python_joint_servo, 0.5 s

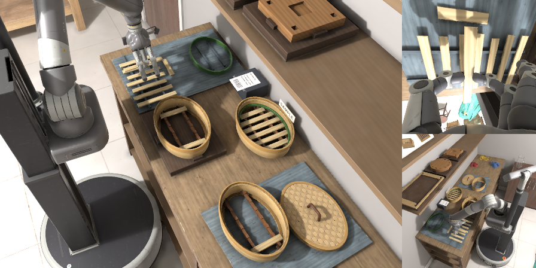R joints -82 38 -42 110 7 57 101, 406 334 902, 1 -17 -99, 5 -98 17, 15, tips 0 -21 157, 30 108 169, 0 17 160, -30 115 165. Torso joints 752. Base. Camera 148 -1014 2134, 23 57 -79, 93 -37 0
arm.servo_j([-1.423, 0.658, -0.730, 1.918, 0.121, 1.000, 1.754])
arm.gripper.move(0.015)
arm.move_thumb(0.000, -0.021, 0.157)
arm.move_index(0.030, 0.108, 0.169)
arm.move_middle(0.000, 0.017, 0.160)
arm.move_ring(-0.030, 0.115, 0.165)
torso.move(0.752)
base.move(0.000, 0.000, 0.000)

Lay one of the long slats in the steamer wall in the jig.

arm.servo_j([-1.328, 0.462, -0.858, 2.167, 0.025, 0.891, 1.595])
arm.gripper.move(0.000)
arm.move_thumb(0.000, -0.020, 0.157)
arm.move_middle(0.000, 0.015, 0.158)
arm.move_ring(-0.030, 0.116, 0.165)
